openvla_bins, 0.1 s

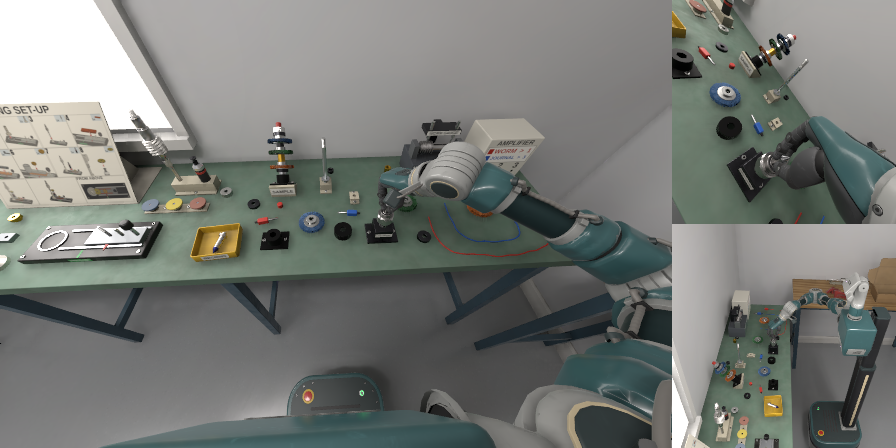R 133 -46 571, 3 55 83, -47 -73 50, 4, tips 15 37 124, 24 51 125, 6 61 126, -10 43 56, -22 42 51. Base. Camera 558, 0 -60 -80

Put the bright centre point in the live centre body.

128 128 128 128 128 128 19 128 126 128 128 128 128 128 129 128 128 128 128 128 128 128 128 128 128
